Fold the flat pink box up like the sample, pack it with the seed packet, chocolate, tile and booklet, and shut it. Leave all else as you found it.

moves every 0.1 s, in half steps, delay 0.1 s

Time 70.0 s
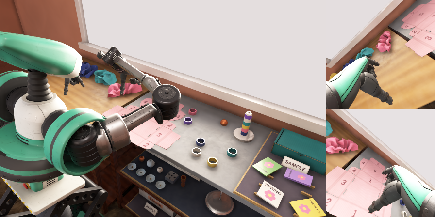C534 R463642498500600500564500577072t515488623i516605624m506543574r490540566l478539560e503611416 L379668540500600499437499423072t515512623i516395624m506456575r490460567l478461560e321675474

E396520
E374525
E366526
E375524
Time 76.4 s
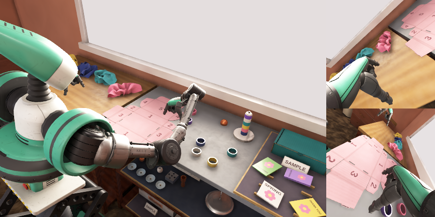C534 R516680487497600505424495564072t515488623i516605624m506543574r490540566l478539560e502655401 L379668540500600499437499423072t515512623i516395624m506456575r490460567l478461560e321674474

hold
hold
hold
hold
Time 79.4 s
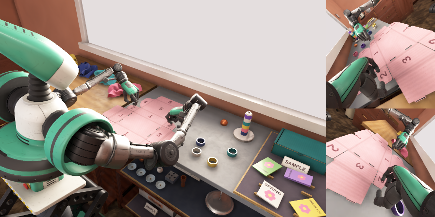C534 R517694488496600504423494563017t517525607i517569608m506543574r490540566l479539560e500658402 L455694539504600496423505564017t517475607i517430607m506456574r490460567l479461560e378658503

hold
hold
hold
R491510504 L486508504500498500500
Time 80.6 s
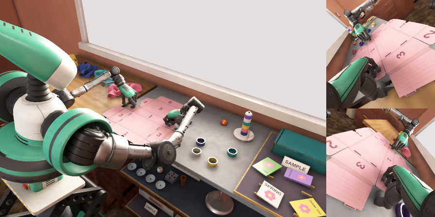C534 R515699490496600505422494562017t517525606i517570606m506543574r490540566l479539560e498659404 L452700540505600497422506562017t517475606i517430606m506456574r490460567l479461560e375660502

Ri500500502
Rt501499501 Li500501502
Ri500500503
hold
R500518500 L500518500t501501502i500501503
R497514501i499500504 L500516500
R494514503t501499502 L502516497
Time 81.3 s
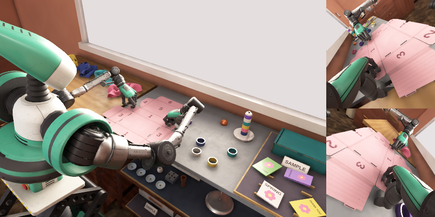C534 R515699490496600505422494562017t517524606i517568606m506543574r490540566l479539560e498659404 L452700540505600497422506562017t517476606i517431607m506456574r490460567l479461560e375660502

R492514507 L505516496
R489514508i499503504 L506516494i499499503
R488514509i499505504 L508516493
R487514511t500500501i498507504 L509516491i499497503
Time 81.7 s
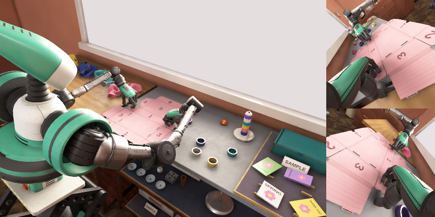C534 R513699491496600504422494562016t517523607i518565607m506543574r490540566l479539560e498659404 L453699539504600497422505562016t517476606i517434607m506456574r490460567l479461560e376660502

R485514510 L512514491i499495503
R484514512t500502500i498508503 L512514491i499494503
R484512512t500502499i498508503 L511514492t500500501i498493503
R486512513i498508503 L509514491i498493503
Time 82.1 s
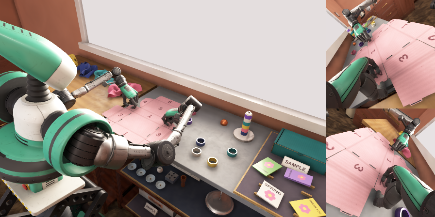C534 R512699491497600504422495563019t517522608i517569608m506543574r490540566l479539560e497659405 L455699538504600497422505562018t517477607i517433608m506456574r490460567l479461560e376661501

R487514511t500504498i499507502 L508514493t500498500i498493503
Li499494502
Rt499506497i499505502 Lt500497499
R488512509t499505498i500502501 L507514495t500496499
R489502508t499506497i500497499m500500499r500501498l500500499 L507504495
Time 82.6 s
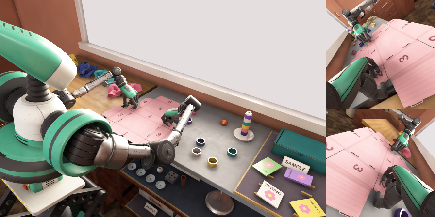C534 R512699492497600504422495563022t518520608i517571608m506543574r490540566l479539560e497659405 L455699538504600497422505562020t517478607i517430608m506456574r490460567l479461560e376661501

R491492504t500509497i501494498m500500497r500500497l501500497 L508494493t500495499
R491482504t500512496i501492497 L508484493t500494498
R490474506t500511496m500500497r500500497l501501497 L508478493t500495498i501503499m500500499r500500499l500500499
R487470507502500501500t499505499i499504502m500500502r500500502l500500502 L510470490499500497500t500492497i501508497m500500497r500500497l500500498
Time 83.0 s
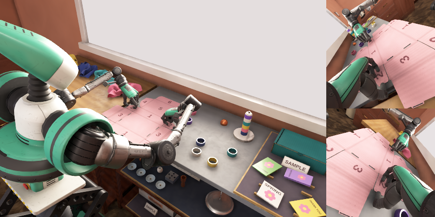C534 R512697492496600503422495562019t517520608i518564606m506543571r490540564l479539557e498659405 L455698538503600497422505562024t517480609i516426610m506456574r490460567l479461560e376660502

R485472510503500504500t500505498i499506502r500500502l500500502 L512470486497500496500t500489496i502510496l501500497
R483474514t500506499 L515472485i501507497m500500497r500500497
R480474516t500506497r500500501l500500501 L519476483i501503499m500500497r500500497l501499497
R473476519501498503500t499507497 L525478480497502498500t501494499i499495502m500500502r500500502l500500502
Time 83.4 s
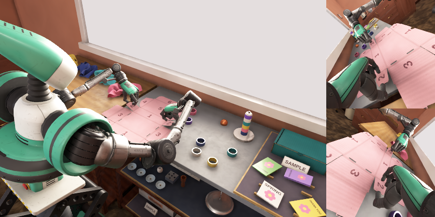C534 R510691493495600505423493563020t518521608i517569607m506543574r490540565l479539559e498658406 L457691537505600496422506562019t516481607i518436606m506456571r490460563l479461557e377659502

R470482522503498504500t499507497 L529484477t501494499m500500502r500500502l500500502
R470490525 L532492475497502498500t501495499m500500504r500499503
R470498525501500503500t501505499 L533498473t502497501l500500502
R469502526501500503500 L532504475497500498500r500500501l500500501
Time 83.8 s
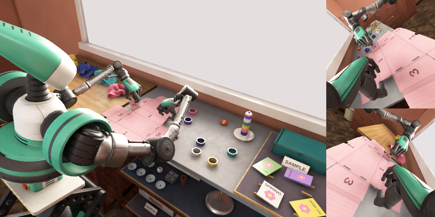C534 R505685497494600506422492562015t516526603i517570607m506543574r490540566l479539559e497657408 L462686532507600495422508562014t516473603i517431608m506456573r490460565l479461558e380658502

R470506525502500505500 L530508475495500497500t502501505
R473510524504500509500t501499503 L529514477494500494500t502503505
R474512522508500511500t501497504 L525518480491500491500t502505505
R476516519509500512500t501494505 L521522482490500490500t501507505
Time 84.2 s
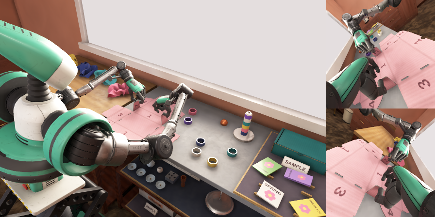C534 R499686502490599508423487562011t517530603i517570607m506543574r490540566l479539559e494658411 L468686528510599493422512562013t518472606i517431608m506456574r490460566l479461559e383660499

R477514517509500512500t500495504 L523514483491500488500t500504502
R484516512509500509500t500496503 L515516485492500489500
R490520506507500508500t500497502 L510520490493500492500
R494526503506500506500 L506526494495500493500t499500500
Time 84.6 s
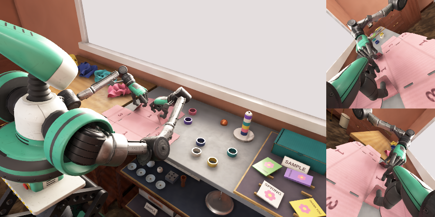C534 R495689505483597514424478561017t517524608i517570607m506543574r490540566l479539559e492661411 L472690524517598486424522561019t518477608i517431608m506456574r490460566l479461559e384662497

R496532503504500505500 L504532497496500495500t499500499
R499532502 L500530500
R500524500 L500524500t500500499
R500520500t499500499 L500520500t500500499
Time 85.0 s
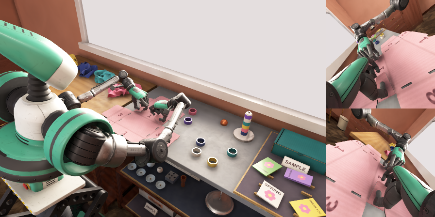C534 R494695506480597517424474560018t517523608i517570607m506543574r490540566l479539559e490663411 L473695524520597484425526561018t517477607i517431608m506456574r490460566l479461559e384664496

R500518500 L500520500
R500514500t499500499 L500514500t499500500
R501506498 L500506500
R510474494495500497500t500500501 L492474507503500504500
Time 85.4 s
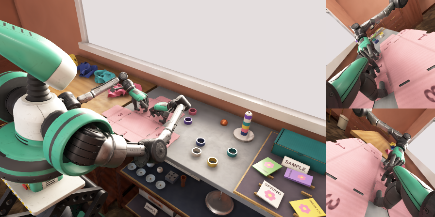C534 R494697505480597517424474560017t516524606i517570607m506543574r490540566l479539559e490663411 L472697524520597484425525561017t516475605i517431608m506456574r490460566l479461559e384664496

R521438487492500493500 L482440515507500508500
R530416478492500489500t501500501 L470418525508500511500t501501501
R533426466491500488500t501500500 L459424525508500511500
R538450443491500488500 L435450526508500511500t501500500
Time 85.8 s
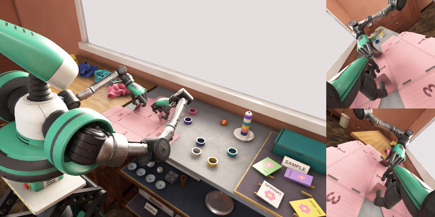C534 R499685502486598512423481561017t517524607i517570607m506543574r490540566l479539559e495658410 L468686528514598489423518561017t517476607i517431608m506456574r490460566l479461559e382660500

R537478422491500491500 L417478518509500509500
R516504410494500494500e523526421 L410502493507500508500
R488518406496500495500 L413516468503500506500
R466526408496500495500 L420526446502500505500
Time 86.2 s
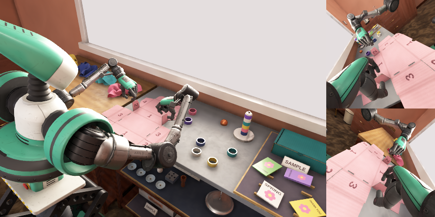C534 R504681486492599507423489562017t517524607i517570607m506543574r490540566l479539559e500663395 L451682529508599494422510562017t517476606i517431608m506456574r490460566l479461559e367665500

R457530412 L425532438503500504500
R453534416496498500500 L428534435503502504500
R453536416496498500500 L430534436
R454534415497500498500 L431534434500500504500
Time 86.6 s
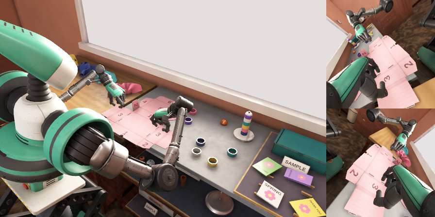C534 R495688466495600505422493562017t517524607i517570607m506543574r490540566l479539559e498670376 L434689515506600496422507562017t517476606i517431608m506456574r490460566l479461559e350673493

R455532420 L434532438502500505500
R471520450498500499500 L457520458
R487508482
hold
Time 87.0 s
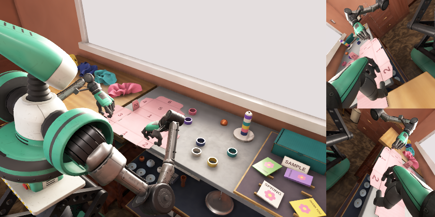C534 R488693455497600504422495563017t517524607i517570607m506543574r490540566l479539559e495672364 L425693506504600498422505562017t517476606i517431608m506456574r490460566l479461559e339675487

hold
L500500500
R501498498
hold
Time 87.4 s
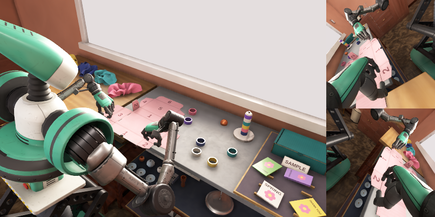C534 R488693455496600504422495563017t517524607i517570607m506543574r490540566l479539559e495672364 L425693506504600497422505563017t517476606i517431608m506456574r490460566l479461559e339675487

L498500499
hold
hold
hold
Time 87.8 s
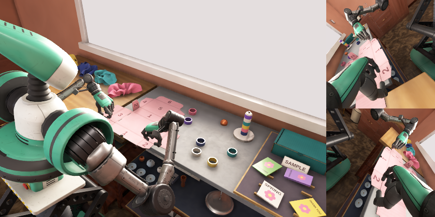C534 R489693455496600504422495563017t517524607i517570607m506543574r490540566l479539559e495672364 L425693506504600497422505563017t517476606i517431608m506456574r490460566l479461559e339675487

R497510501 L500510500
R498520503 L502520501
R498526503 L502526501
R498526503 L501526503
R499526502 L501526503
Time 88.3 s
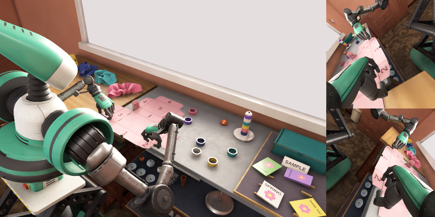C534 R488698456496600504422495562017t517524607i517570607m506543574r490540566l479539559e494673363 L425698506504600497422505563017t517476606i517431608m506456574r490460566l479461559e338676485

R498524503 L502524501
R495516504 L503516499
R491514509 L504512497
R487512511i500501502 L507512495
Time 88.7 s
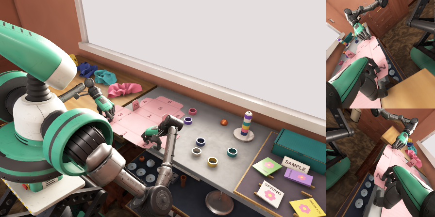C534 R488699456496600504422494563017t517524606i517568606m506543574r490540566l479539559e493673364 L425700506504600497422505563017t517476606i517432606m506456574r490460566l479461559e339676485

R485512510i499502503 L508512493i499497503
R487510511t500500501i499503503 L511510492
R488510509i499505504 L513508489i499495503
R488508509 L513508489t500500502i499494504
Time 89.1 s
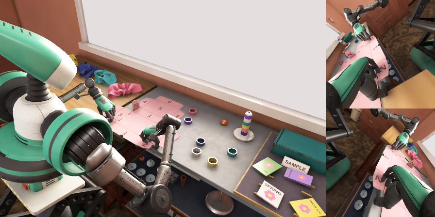C534 R486699458497600504422495563016t517524606i518566606m506543574r490540566l479539559e493674365 L426700506504600497422505563016t517476606i518434606m506456574r490460566l479461559e340676485

R487508511t500501501i499506504 L511508492t499500502
Ri498507504 L509508496i498493504
R489510508t499503500i498507503 L507510495
hold
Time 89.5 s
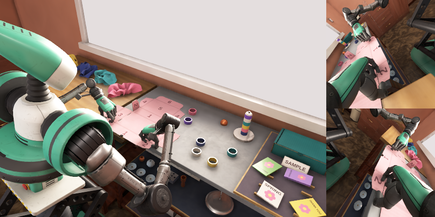C534 R485699458497600504422495563019t518522608i517568608m506543574r490540566l479539559e493674366 L428699504504600498422504562018t517477608i517431608m506456574r490460566l479461559e340677485

Rt499504499 Lt499498499
R492510507t499505498 L506510497i499495503
R492502507t499506498 L506502497t499497499
R490492506 L505490496t499496499i499494503
R490482506t499508497 L506482497t499496498
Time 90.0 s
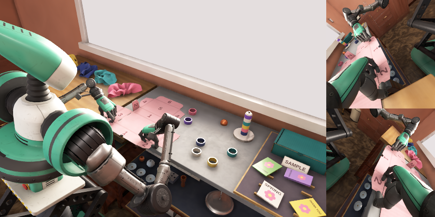C534 R485698459496600504422495563022t517520608i516572609m506543574r490540566l479539559e493674366 L428699504504600497422505562022t517479608i516428609m506456574r490460566l479461559e340677485

R490476506 L507476495t499494497
R490472506501500503500t499509496i500497498 L508472490499500497500t499493496i501503498
R486472508503500504500t499510496i501496498 L510472487497500496500t499492496i501505497
R484472512t500511496 L514472487t500491496
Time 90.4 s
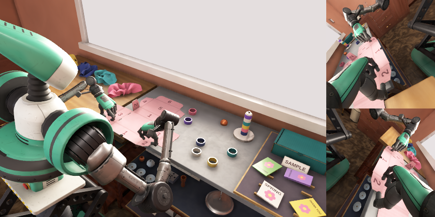C534 R484694459496600504422494563022t516520607i516572609m506543574r490540566l479539559e494673368 L428694504504600497422505562023t516480607i517427609m506456574r490460566l479461559e341676487

R481474514t500512496 L518474485497502498500t501490497
R479476518501500503500 L522476480497502498500t501490497
R475480520503498504500t501511498 L526480478497502496500t501489498
R471486523503498504500 L530488475497500498500t502490498
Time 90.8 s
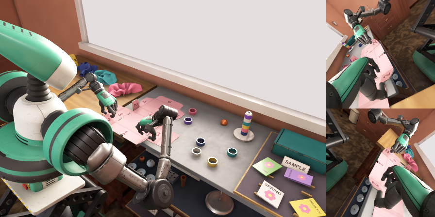C534 R481688462495600505423493563016t516525604i517570608m506543574r490540566l479539559e495673372 L431688501506600496422507562018t515477604i517430608m506456574r490460566l479461559e345675488

R469494524t502505501 L531494476t503493500
R470500525501500503500t502501503 L531500476497500498500
R471502523502500505500t502497504 L530502475496502495500t502501504
R472506521505500507500t502494505 L527506476494500494500t502504505
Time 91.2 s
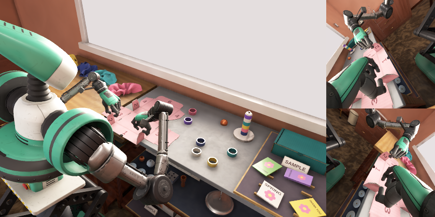C534 R475685467493600507423490562008t516534601i517570608m506543574r490540566l479539559e493674376 L438686497508600494422509562008t517467601i517430608m506456574r490460566l479461559e349676488

R473510519506500510500t502492506 L525510480491500491500t502507505
R474516518508500511500t501491506 L524512481491500488500t501506503
R477514517509500512500t500494503 L521512482491500488500t500506503
R484516512510500510500t500496502 L515516485492500489500
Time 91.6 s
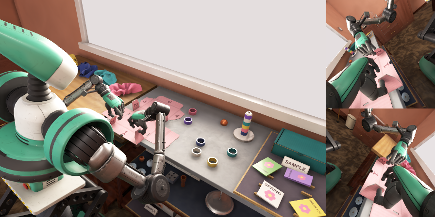C534 R469687471486598511423482562016t518525608i517570608m506543574r490540566l479539559e490677377 L443688493514598489423518562015t518474607i517430608m506456574r490460566l479461559e350679485

R491518509509500509500 L509520491493500492500t499503501
R493526505505500507500t500499500 L505528496494500494500e498514478
R496532503t500500499 L503532499496500495500t499501499
R500530500502500501500t499501499 L502530501t499500499
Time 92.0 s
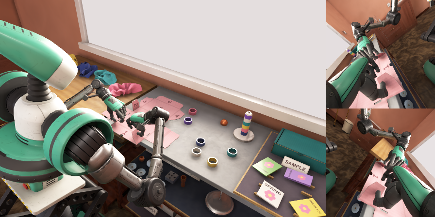C534 R467692473480597516425475561019t518522608i517570608m506543574r490540566l479539559e487679375 L445692491519597484425525561019t518477608i517430608m506456574r490460566l479461559e350682481

R500524500502500501500t499501499 L500522500
R500520500t499501499 L500520500t499499500
R500520500 L500518500
L500514500
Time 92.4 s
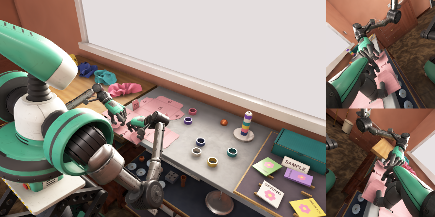C534 R467696473480597517425474560017t517524606i517570608m506543574r490540566l479539559e486680374 L445697491520597484425526561018t517476606i517430608m506456574r490460566l479461559e349682480

R501502498 L500504500502500501500
R510472494496500495500e508496507 L492472507504500505500
R519436486493500492500 L482438515507500508500t501501501
R529418477492500489500 L471418523508500511500
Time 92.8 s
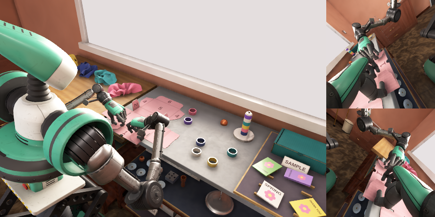C534 R468693472482597515424477561017t517524606i517570608m506543574r490540566l479539559e488679375 L444694492518597486424523561018t516476607i517430608m506456574r490460566l479461559e349681483

R539426471491500488500 L463426530508500511500
R562452470490500490500 L457452552508500511500
R584478473491500491500 L457478574507500508500
R594506479492500493500 L459504587505500507500
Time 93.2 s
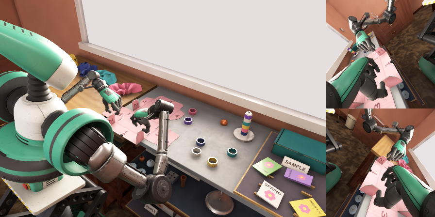C534 R479680466490599509423486562018t517524606i517570608m506543574r490540566l479539559e496672375 L436681501510599492423513562018t517476607i517430608m506456574r490460566l479461559e348674491

R595522482494500494500 L461522586505500507500
R591536484496500495500 L464536585
R588542485496500495500 L467542585504500505500
R586546489496500495500 L470546584504500505500
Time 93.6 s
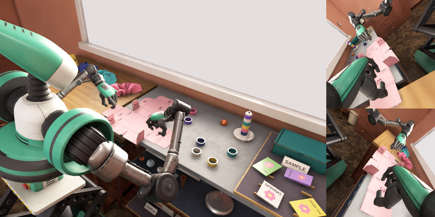C534 R498686462493600505423491563018t517524606i517570608m506543574r490540566l479539559e499669373 L428686519507600494422509562018t517476607i517430608m506456574r490460566l479461559e346670494

R582544488498500495500 L472544576504500505500
R552528492 L482528549
R520510497499500497500
hold
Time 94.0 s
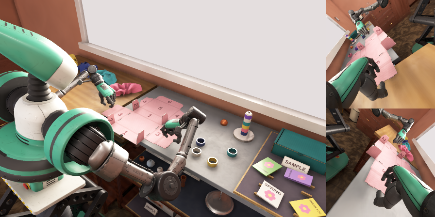C534 R512693460495600504422494563018t517524606i517570608m506543574r490540566l479539559e501667374 L423693532504600496422506562018t517476607i517430608m506456574r490460566l479461559e347668497

hold
hold
L500500500
hold
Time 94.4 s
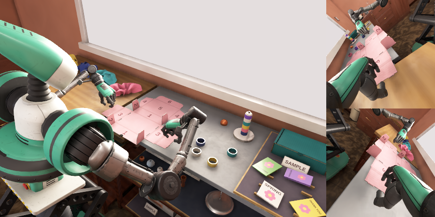C534 R512693460496600504422495563018t517524606i517570608m506543574r490540566l479539559e501667374 L423693532504600496422505562018t517476607i517430608m506456574r490460566l479461559e347668497

L502500501
hold
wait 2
R500510500 L499510502
R497520501 L499520502
